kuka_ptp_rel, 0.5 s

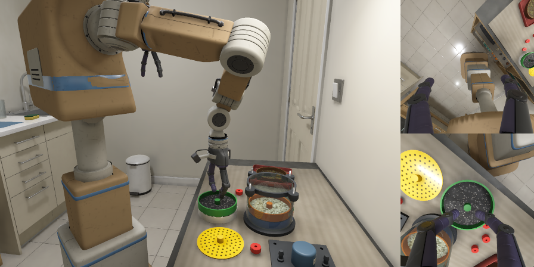R joints 74 59 -116 114 -56 -22 66, 260 -364 90, 0 1 -100, 28 96 1, 30, tips 0 -24 146, 0 23 147. L joints 128 13 -95 105 -84 36 -88, 327 117 444, 0 0 -100, 0 -100 0, 126, tips 0 75 146, 0 -74 147. Torso joints 670. Base. Camera -247 -875 467, 63 73 -25, 76 -65 -2

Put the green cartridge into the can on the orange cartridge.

R: PTP_REL {A1 -3.91, A2 -2.13, A3 -0.33, A4 -4.50, A5 4.17, A6 -0.75, A7 -2.88}
R: GRIP(19.7)
R: SET_thumb({thumb_x 0.0, thumb_y 5.3, thumb_z 0.1})
R: SET_index({index_x 0.0, index_y -5.4, index_z 0.0})
